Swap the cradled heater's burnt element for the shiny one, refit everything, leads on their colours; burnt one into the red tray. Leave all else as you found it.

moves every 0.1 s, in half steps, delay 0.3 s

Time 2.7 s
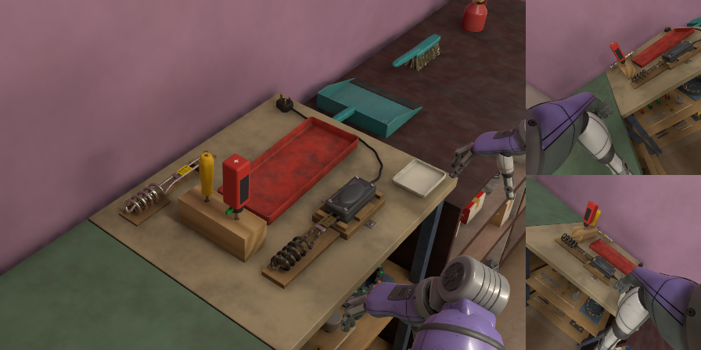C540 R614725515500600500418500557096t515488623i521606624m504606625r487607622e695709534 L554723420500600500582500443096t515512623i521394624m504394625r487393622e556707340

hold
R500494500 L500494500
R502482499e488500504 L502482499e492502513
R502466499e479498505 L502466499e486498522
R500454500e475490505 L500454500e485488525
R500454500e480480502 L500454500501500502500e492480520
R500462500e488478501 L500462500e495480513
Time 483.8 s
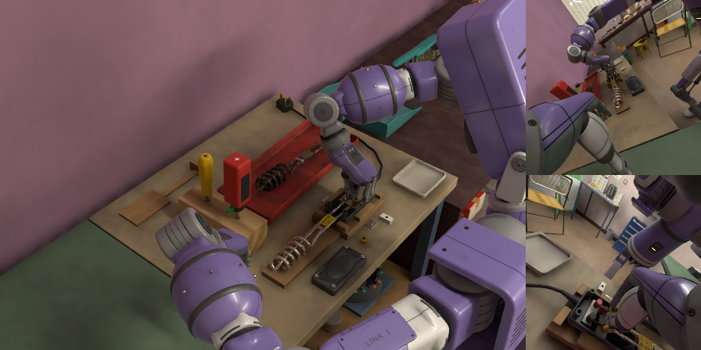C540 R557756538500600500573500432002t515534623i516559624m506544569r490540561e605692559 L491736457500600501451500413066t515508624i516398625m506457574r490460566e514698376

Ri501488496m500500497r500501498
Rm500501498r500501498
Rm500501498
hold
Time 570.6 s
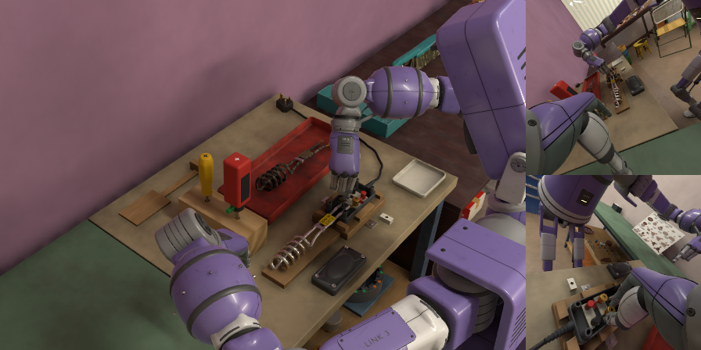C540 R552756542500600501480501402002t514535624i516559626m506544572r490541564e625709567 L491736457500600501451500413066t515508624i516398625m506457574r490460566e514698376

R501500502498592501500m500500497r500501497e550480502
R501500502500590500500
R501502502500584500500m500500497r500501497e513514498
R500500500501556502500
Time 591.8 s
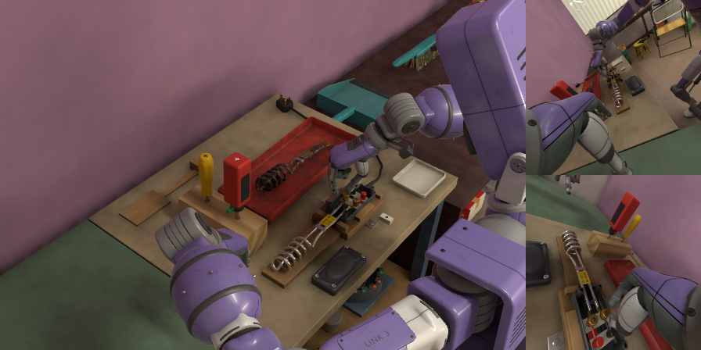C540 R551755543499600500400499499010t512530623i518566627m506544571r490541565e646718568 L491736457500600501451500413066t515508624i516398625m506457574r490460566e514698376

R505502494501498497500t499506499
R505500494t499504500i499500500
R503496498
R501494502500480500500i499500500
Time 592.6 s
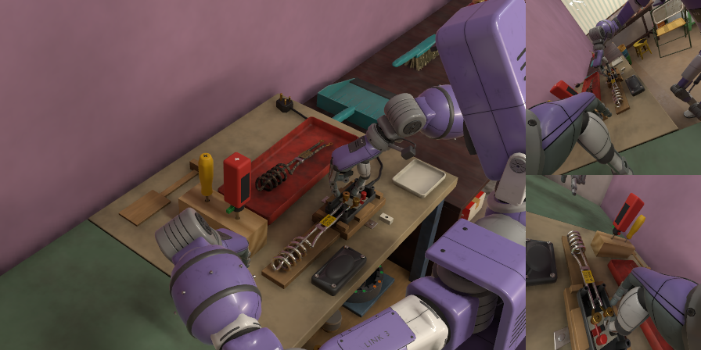C540 R552755542500600500400500492012t514528624i516566626m506543574r490541566e646717568 L491736457500600501451500413066t515508624i516398625m506457574r490460566e514698376

R499498498498408501500
R500500500500410500500
R500500500501408502500
R499500498501408502500e418490486
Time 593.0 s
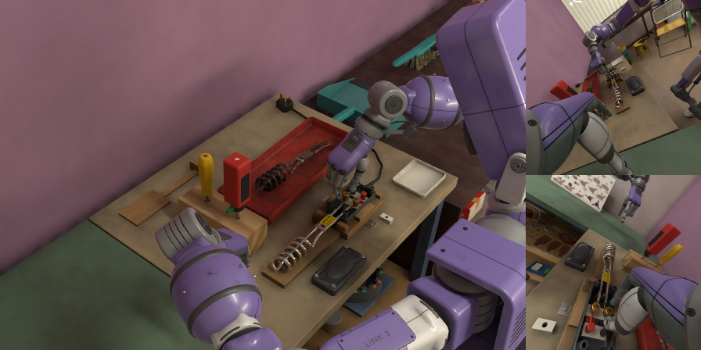C540 R552755542500600500424500435011t515529624i515566626m506543574r490541566e640718568 L491736457500600501451500413066t515508624i516398625m506457574r490460566e514698376

R499502498500408500500
R500502500500430500500
R500506500502466499500
R501506502
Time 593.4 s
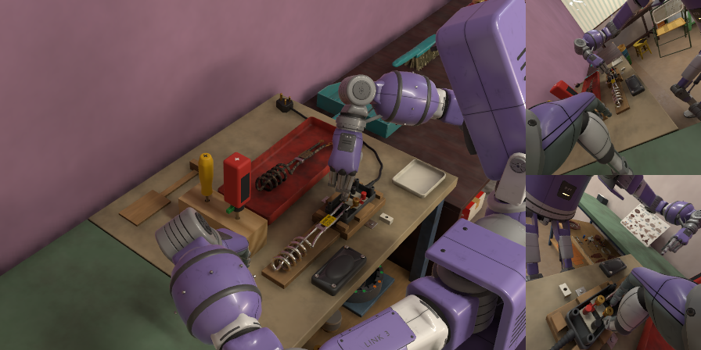C540 R552755542500600500483500402011t515529624i515566626m506543574r490541566e624718565 L491736457500600500451500413066t515508624i516398625m506457574r490460566e514698376

hold
hold
hold
R500502500t501501500i500497500
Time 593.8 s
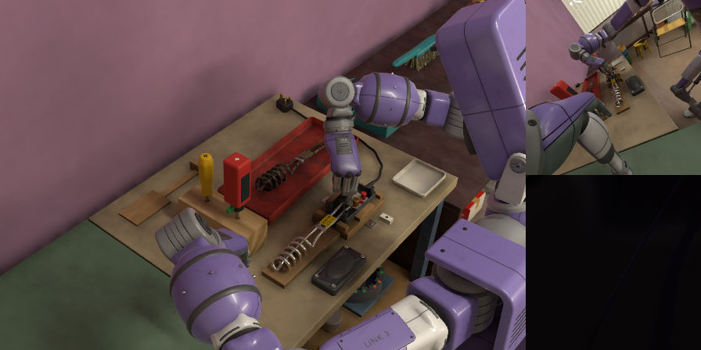C540 R552755542501600500515500401011t515529624i515566626m506543574r490541566e615717562 L491736457500600501451500413066t515508624i516398625m506457574r490460566e514698376

R502504499t501503500i500495500
hold
R500502500500502500500t500503500i500495500
Rt500503500i500495500
R500502500500504500500t500503500i500499500
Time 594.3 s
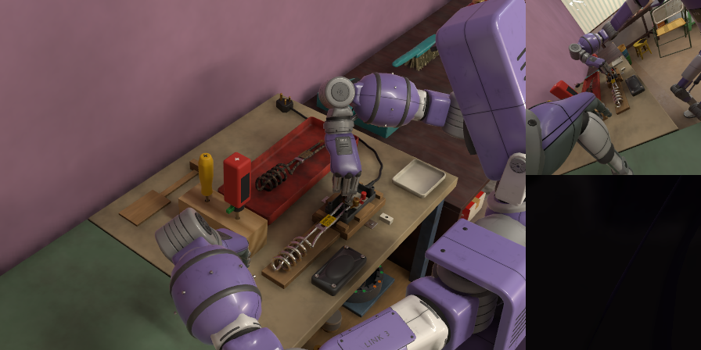C540 R552756542501600500514500401009t515529624i516564626m506543574r490541566e616717563 L491736457500600501451500413066t515508624i516398625m506457574r490460566e514698376

R500502500500510500500t500503500
R501500502498518501500t500504500
R500500500500536500500t500504499i501491498
R500502500500552500500t502514495i503480493m501500498r500500498e548502513
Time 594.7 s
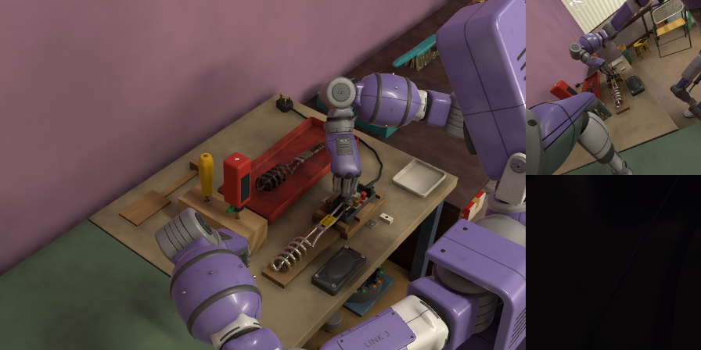C540 R552756542501600500512500401005t515532624i515561626m506543574r490541566e616717563 L491736457500600501451500413066t515508624i516398625m506457574r490460566e514698376

R500500500500560500500t503523490i505471487m501500497r500500497
R501500502500562500500t504526489i505472487m500500497
R501500502500562500500t505527489i505472487m500500497r500500497
R500500500500562500500m500500497r500500497
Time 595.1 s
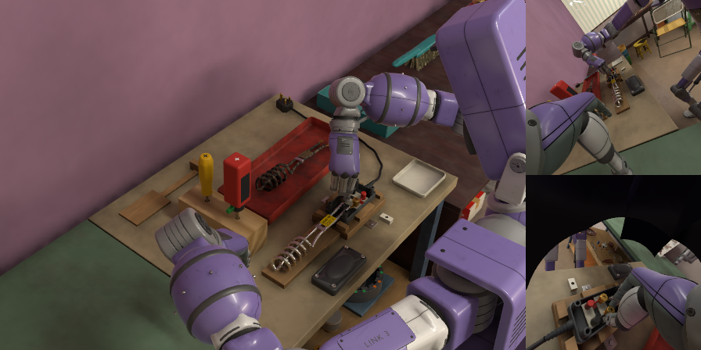C540 R552756542500600500487500401002t514534624i516559626m506543574r490541566e623718565 L491736457500600501451500413066t515508624i516398625m506457574r490460566e514698376

R500500500500560500500t508526489i504473487m500500497
R501500502500560500500t509527488m500500497r500501497e548492506
R501500502500562500500
R501500502500560500500m500500497r500501497
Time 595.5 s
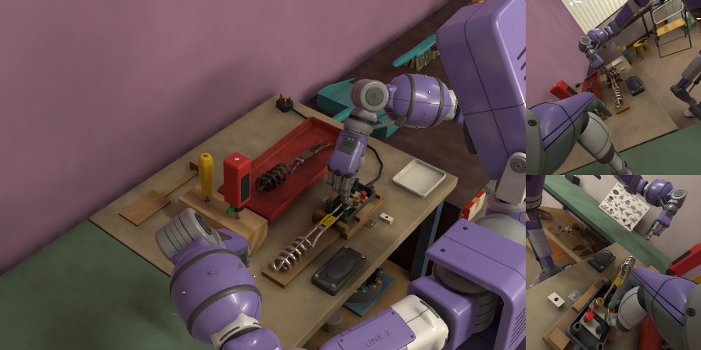C540 R552756542501600500444501417001t511534624i517557626m506544570r490541562e634719567 L491736457500600501451500413066t515508624i516398625m506457574r490460566e514698376

R500500500500562500500
R500500500500562500500
R502500499500560500500t508527489m500501498r500501498
R502500499500558500500
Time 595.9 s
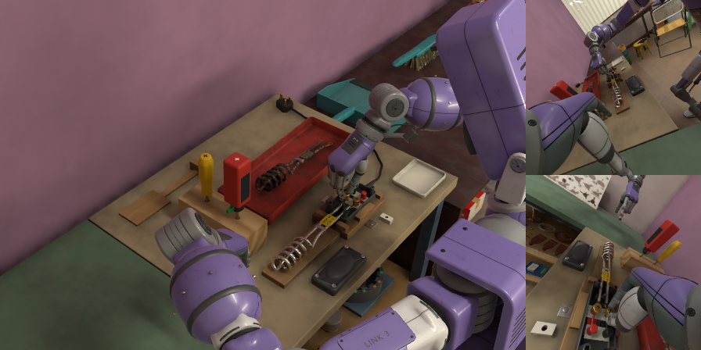C540 R552756542501600500414501450001t513534624i516557626m506544566r490542559e643717568 L491736457500600501451500413066t515508624i516398625m506457574r490460566e514698376

R500500500500536500500
R500500500500514500500
hold
hold
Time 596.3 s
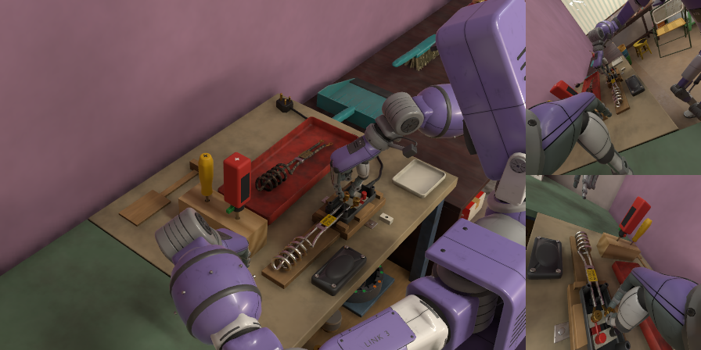C540 R552756542500600500400500492002t514534624i516557626m506545564r490543556e646718568 L491736457500600501451500413066t515508624i516398625m506457574r490460566e514698376

Rt505522492i503480492m500500499
Rt502508498i501493498
R502500499t500499500i500501500m500500501
Rt500499500i500501500m500500501
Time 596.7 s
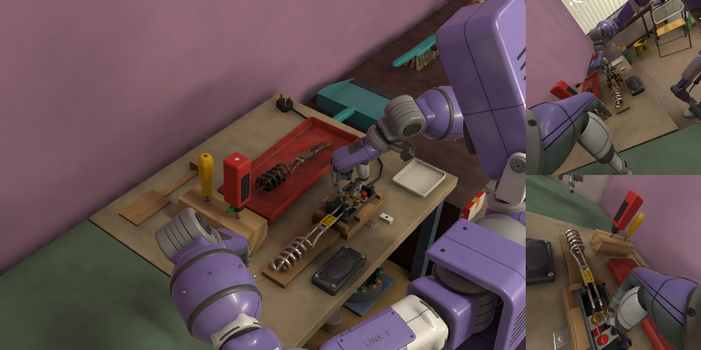C540 R552756542500600500400500498002t515533624i516557625m506545564r490543556e646718568 L491736457500600501451500413066t515508624i516398625m506457574r490460566e514698376

R502500499t500498500i500501500
Rt500498500i500502500
Rt501495500i500506500m500499501r500499502
Rt500497500i499506499m500499505r500499505
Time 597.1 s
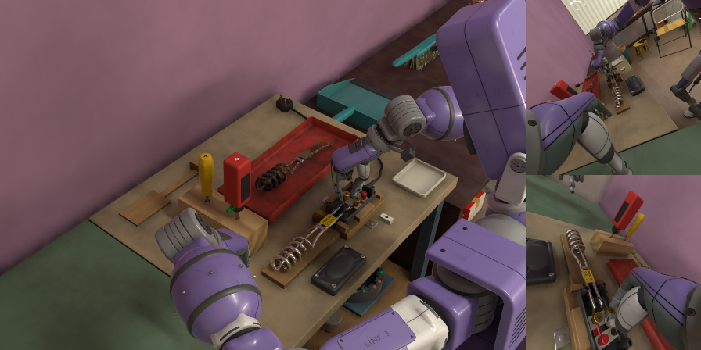C540 R552756542500600500400500498005t515532624i516559626m507545564r490543556e646718568 L491736457500600501451500413066t515508624i516398625m506457574r490460566e514698376

Rt500499500i499507499m500500504r500499505
Rt500501500m500500504r500499506
R498500501500498500500r500499505
R498498501500484500500m500500502r500499504
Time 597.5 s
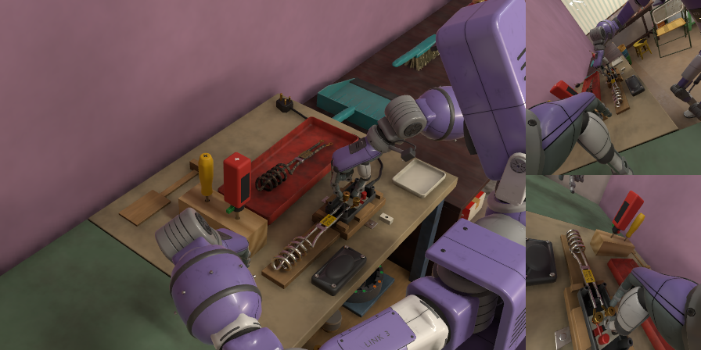C540 R552756542500600500400500498011t515528624i516563625m507544567r490542559e646718568 L491736457500600501451500413066t515508624i516398625m506457574r490460566e514698376

R500498500500466500500m500500502r500499503
R500500500500438500500i500499500m500500502
R500500500500412500500i500498500m500500502
R498498501498398501500m500500502
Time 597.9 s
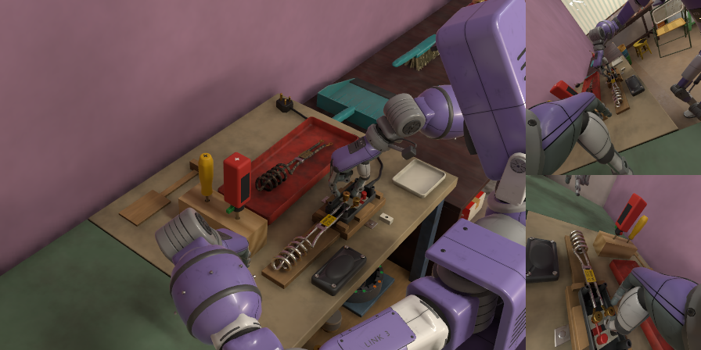C540 R552756542500600500401500489011t515529624i515567625m507544570r490540565e646718568 L491736457500600501451500413066t515508624i516398625m506457574r490460566e514698376

R498500501498396501500m499500502e438500499
R500500500501392502500
R500500500501392502500i500499501m500500502
R500500500500394500500
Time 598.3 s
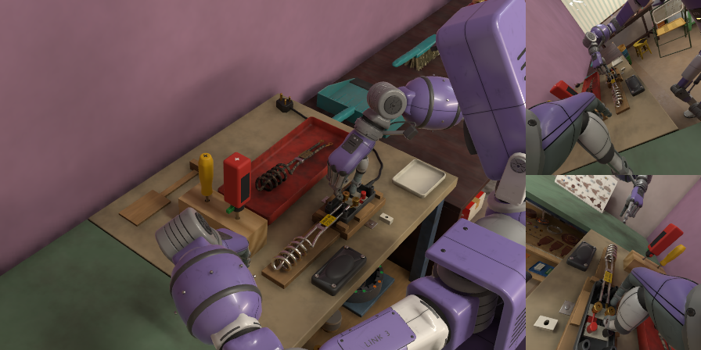C540 R552756542501600500427500432010t516530624i515566625m507544572r490540566e641718568 L491736457500600501451500413066t515508624i516398625m506457574r490460566e514698376

R500500500500396500500m500500501
R499500498500432500500e440486483
R500500500502476499500
R503500501
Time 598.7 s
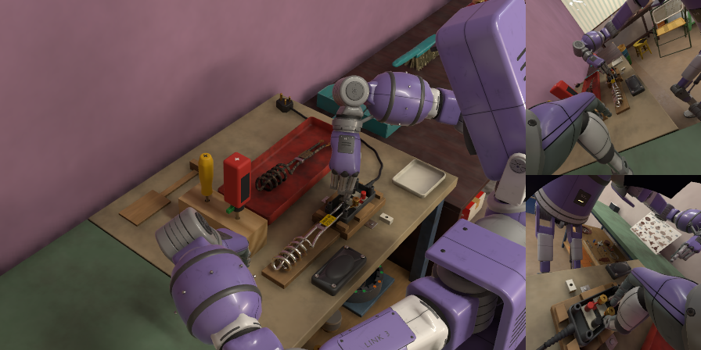C540 R552755542500600499498499400010t515529624i515565626m507544574r490540566e623717565 L491736457500600500451500413066t515508624i516398625m506457574r490460566e514698376

hold
R500502500t500501500i500496499
R498504501t500504501i501494500
R499504503t500504500i500494500
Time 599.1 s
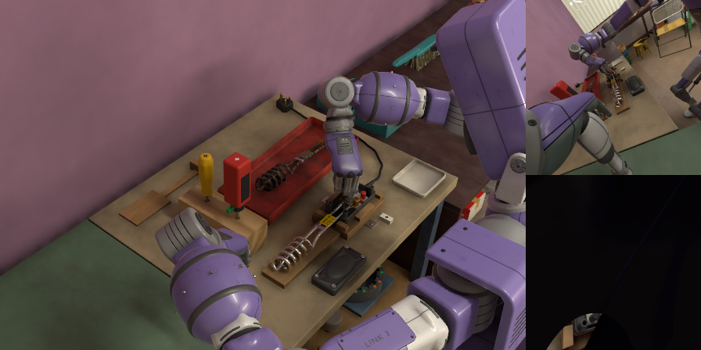C540 R552755542500600500518500402010t515529624i515565626m506544574r490540566e615715563 L491736457500600501451500413066t515508624i516398625m506457574r490460566e514698376

Rt500504500i500495500
R501504502500502500500t500506500i500500499
R501502502500508500500t500505500
R501502502500518500500t500504499i501493498
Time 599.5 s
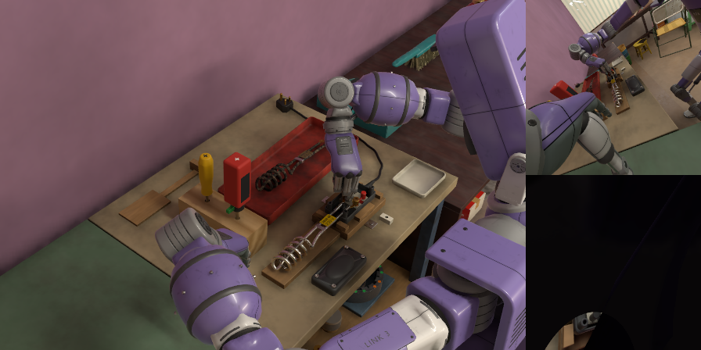C540 R552756542500600500517500402005t515532625i516561626m506544574r490540566e615716563 L491736457500600501451500413066t515508624i516398625m506457574r490460566e514698376

R500502500500540500500t502513495i503481494m500500497r500501498
R500502500500562500500t503522490i505471488r500500497
R501502502500572500500t504527488i506471487m500500497
R501500502500576500500i505472487m500500497r500500497e571502514
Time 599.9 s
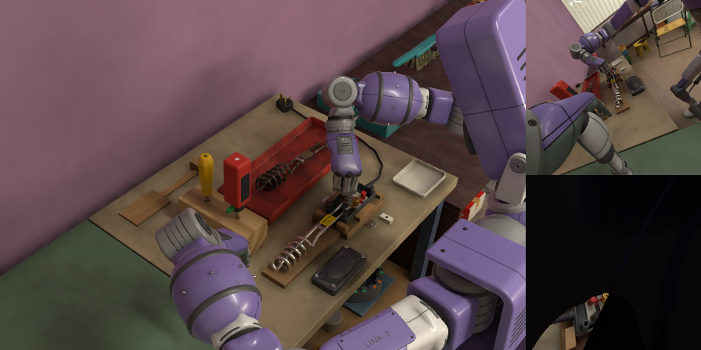C540 R552756542500600500507500400003t515534625i516561626m506544574r490540566e617716563 L491736457500600501451500413066t515508624i516398625m506457574r490460566e514698376

R501500502500576500500m500500497r500500497
R501500502500572500500m500500497
R499500503498574501500t506526489m500500497r500501497
R499502503498574501500
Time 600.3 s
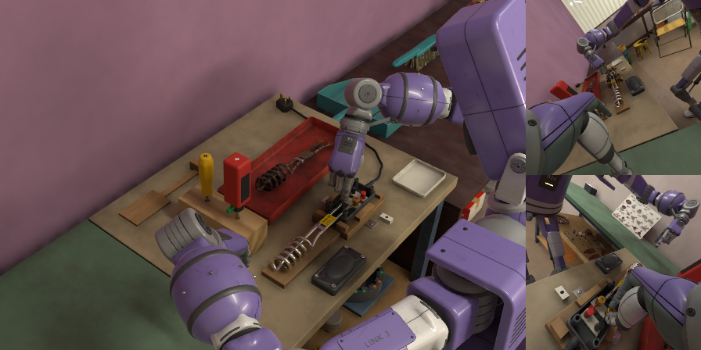C540 R552756542500600501456501410001t514535624i516558625m506544570r490540562e630718567 L491736457500600501451500413066t515508624i516398625m506457574r490460566e514698376

R501500502500576500500m500500497r500501497e544486504
R501500502500574500500
R501502502500572500500m500500497r500501498
R501502502500570500500
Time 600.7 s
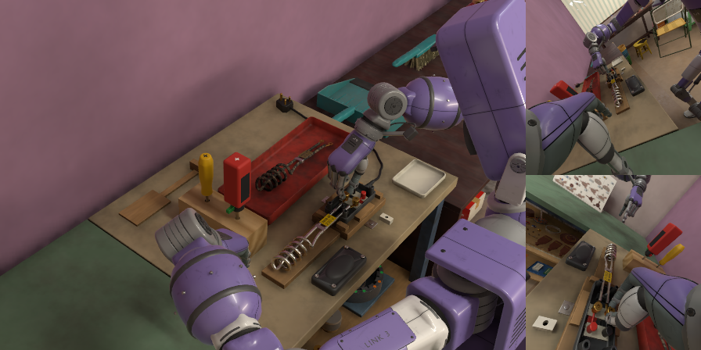C540 R552756542500600500416500446001t514535624i516558625m506544567r490541559e642717568 L491736457500600501451500413066t515508624i516398625m506457574r490460566e514698376

R501500502500548500500
Rm500501498r500501499
hold
hold
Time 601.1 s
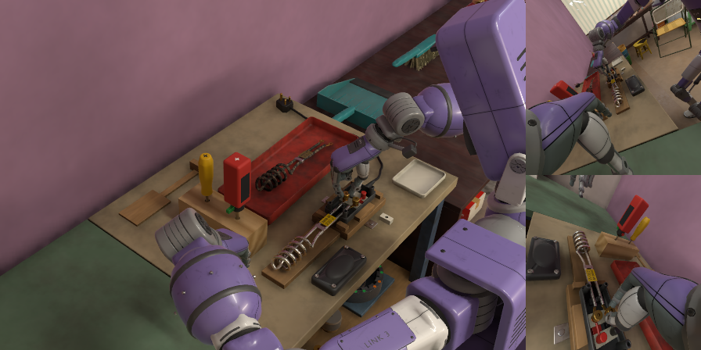C540 R552756542500600500400500494001t515535624i516558625m506544564r490542557e646716568 L491736457500600501451500413066t515508624i516398625m506457574r490460566e514698376

Rt503515495i502484494m500500501
Rt500501500i500498500
Rt500499500i500501500
Rt500499500i501501500
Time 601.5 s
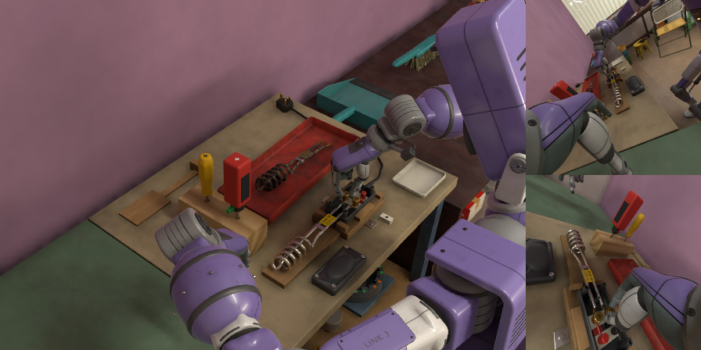C540 R552756542500600500400500498002t515535624i516558625m506545562r490543556e646716568 L491736457500600501451500413066t515508624i516398625m506457574r490460566e514698376

Rt500498499i500502499
Rt500498500i500502500
Rt500496500i499505500m500500502r500498504
Rm500499506r500499505
Rt500498500i498505500m500499504r500499505
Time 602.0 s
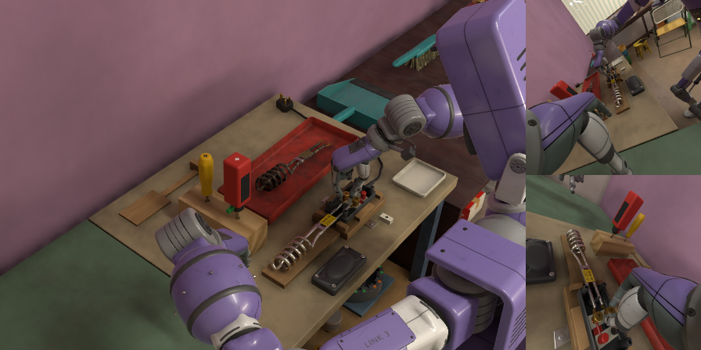C540 R552756542500600500400500497005t515533624i516560626m506545564r490543556e646716568 L491736457500600501451500413066t515508624i516398625m506457574r490460566e514698376

Rm500497505r500499506
R500500500500494500500i498504500m500499504
R500500500500480500500i499503500m500499504r500499504
R500500500500456500500
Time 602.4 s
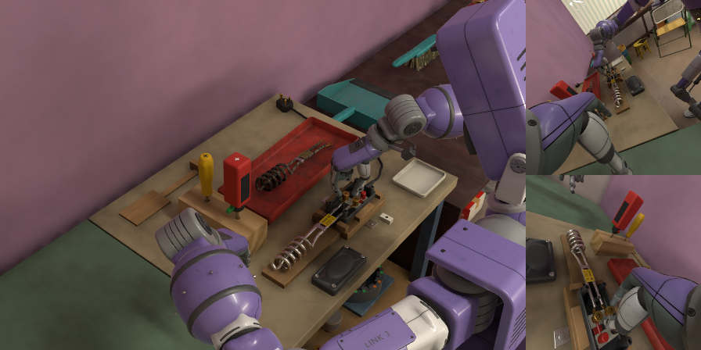C540 R552756542500600500400500497010t515529624i516564625m506544568r490542560e647716568 L491736457500600501451500413066t515508624i516398625m506457574r490460566e514698376

R500500500500428500500m500500502
R497500499500410500500i499500500m500501502
R497500499500400500500i500498500
R500500500498392501500
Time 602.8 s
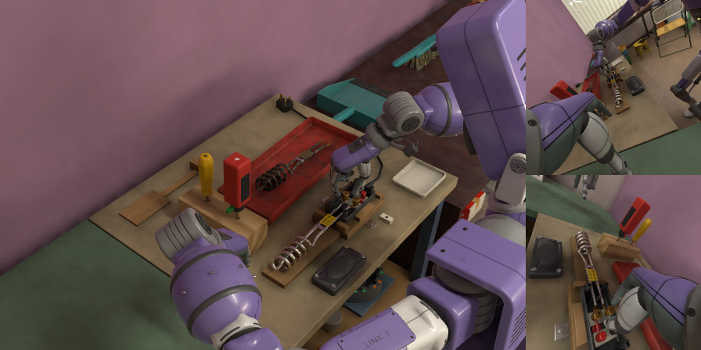C540 R552756542500600500402500481010t515529624i515567625m507542572r490540566e647716568 L491736457500600501451500413066t515508624i516398625m506457574r490460566e514698376

R501500502499392503500e417500492
R500500500501392502500
R498500501500392500500t498497501i500499500
R499500498500406500500t499499500
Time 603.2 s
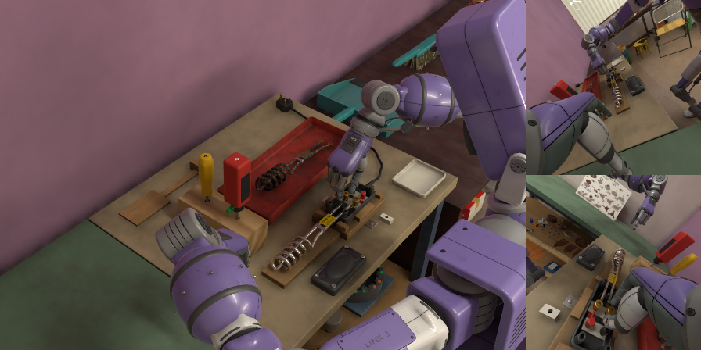C540 R552756542501600500439500421009t516531624i515566625m507543574r490540566e636717568 L491736457500600501451500413066t515508624i516398625m506457574r490460566e514698376

R500500500502448499500
R501502502502482499500
hold
R502500499
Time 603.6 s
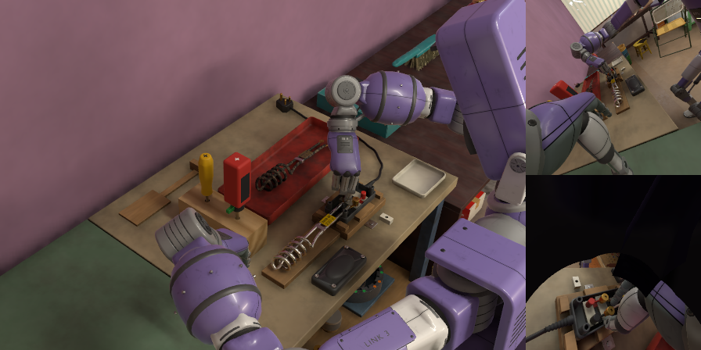C540 R552756542499600499510499401010t515529624i515565625m507543574r490540566e617716563 L491736457500600500451500413066t515508624i516398625m506457574r490460566e514698376

R502500499502500499500t501500500
R500500500
Rt501503500i501496500
R500502500t500504500
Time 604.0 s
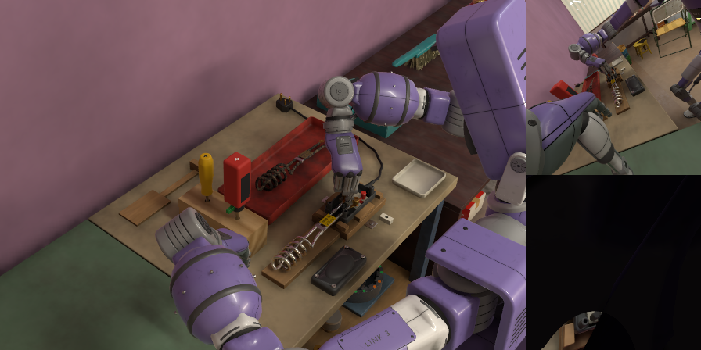C540 R552756542500600499518499402010t514529624i515565625m507543574r490540566e615716563 L491736457500600501451500413066t515508624i516398625m506457574r490460566e514698376

R500502500500502500500i500495500
R500502500t500503500i500495500
R500502500500504500500t500503500i499500500
R500502500500512500500t500501501i500501500e512496506
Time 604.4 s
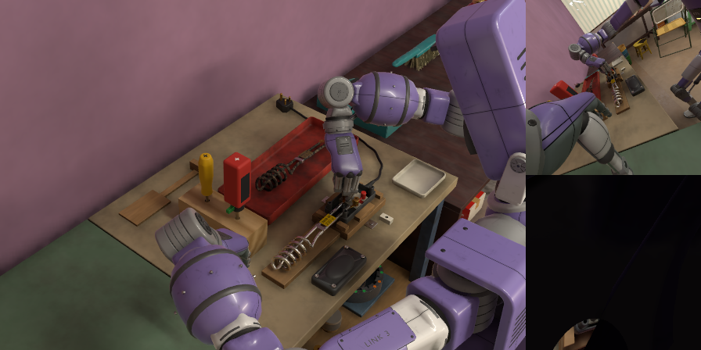C540 R552756542500600500518500402006t515531624i516562625m507543574r490540566e615716563 L491736457500600501451500413066t515508624i516398625m506457574r490460566e514698376

R500502500500526500500t501507498i502491497m500500499
R500502500500546500500t502516494i504480493m500500497r500500497
R500502500500564500500t503526488i505472487
R501500502500572500500m500500497
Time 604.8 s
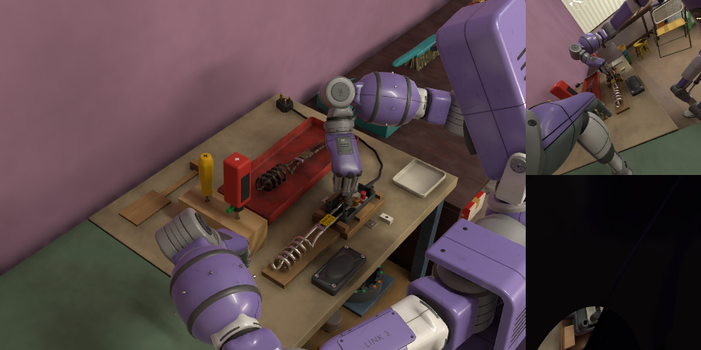C540 R552756542500600500513500401004t515533624i515562626m507543574r490540566e616715563 L491736457500600501451500413066t515508624i516398625m506457574r490460566e514698376

R501500502500572500500t505526489i503474488m500500497r500500497e567500512
R500500500500572500500m500500497
R498500501500574500500t508525489m500500497r500500497
R499500503498574501500
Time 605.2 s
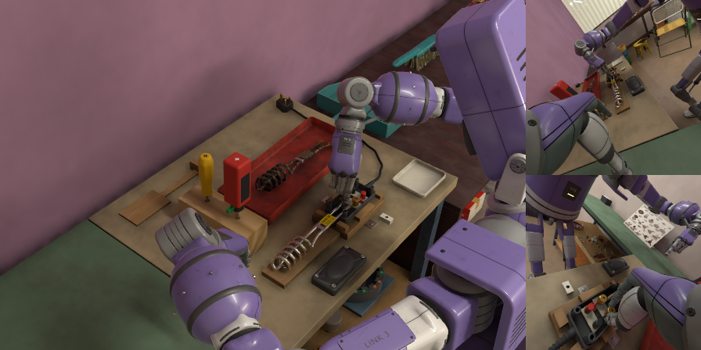C540 R552756542500600500471501404001t512535623i517558625m507544571r490540563e627717566 L491736457500600501451500413066t515508624i516398625m506457574r490460566e514698376

R501500502500574500500t508526489m500500497r500501497
R500500500500572500500e538486503
R500500500500572500500
R500500500500574500500m500500497r500501498
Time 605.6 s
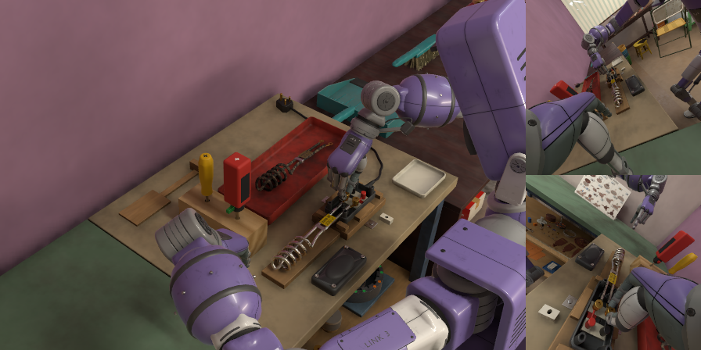C540 R552756542500600500426500433001t514535623i517558625m507544568r490540560e640716568 L491736457500600501451500413066t515508624i516398625m506457574r490460566e514698376

R500500500500564500500
R500500500500536500500
R500500500500512500500m500501499r500501499
R500500500500502500500
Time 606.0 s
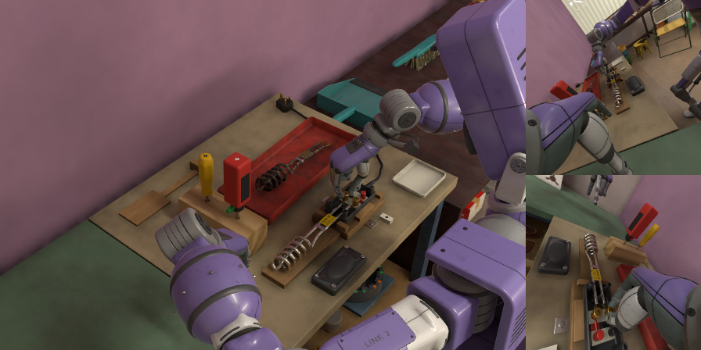C540 R552756542500600500402500482001t514535624i517558625m507544565r490542557e646714568 L491736457500600501451500413066t515508624i516398625m506457574r490460566e514698376

hold
hold
hold
Rt504517494i502482493
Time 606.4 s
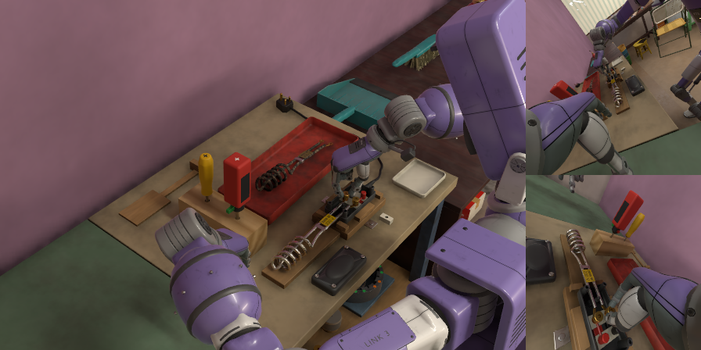C540 R552756542500600500400500498001t515535624i517558625m507545563r490543556e646715568 L491736457500600501451500413066t515508624i516398625m506457574r490460566e514698376

Rt501504499i500496499
Rt500499500i500501500
Rt500499500i500501500
Rt500499500i500502500
Rt500498500i500502500
Rt500497500i500504500
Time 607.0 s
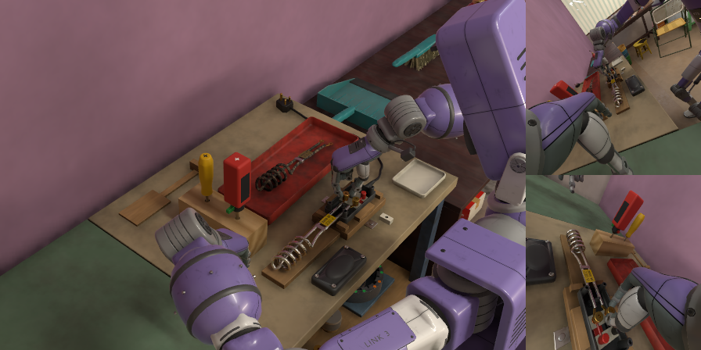C540 R552756542500600500400500498004t514533624i517560626m507545563r490543556e646715568 L491736457500600501451500413066t515508624i516398625m506457574r490460566e514698376

hold
Ri500504500
hold
R500500500500496500500
R500500500500482500500i500502500
R500500500500462500500
R501500502500434500500
